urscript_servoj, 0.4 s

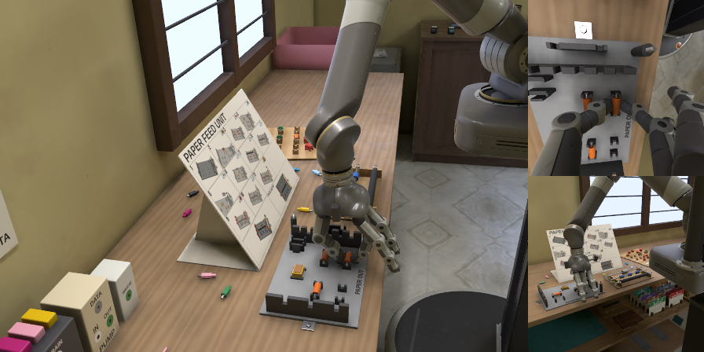R joints -33 45 24 108 -32 42 -127, 342 407 32, -12 -2 -99, -99 -9 12, 9, tips 0 -17 176, 30 94 176, 0 16 178, -30 97 176. Torso joints 782. Base. Camera 146 1275 686, 35 -81 -46, -93 -37 -6
servoj([-0.5732, 0.7876, 0.4241, 1.8875, -0.5572, 0.7392, -2.2227])
rq_move(240)
set_thumb([0.000, -0.017, 0.176])
set_index([0.030, 0.094, 0.176])
set_middle([0.000, 0.016, 0.178])
set_ring([-0.030, 0.097, 0.176])
set_torso([0.782])
set_base([0.000, 0.000, 0.0000])

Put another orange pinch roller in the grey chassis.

servoj([-0.5731, 0.7894, 0.4243, 1.8864, -0.5570, 0.7394, -2.2233])
rq_move(226)
set_thumb([0.000, -0.021, 0.176])
set_index([0.030, 0.095, 0.176])
set_middle([0.000, 0.019, 0.178])
set_base([0.000, 0.000, 0.0003])
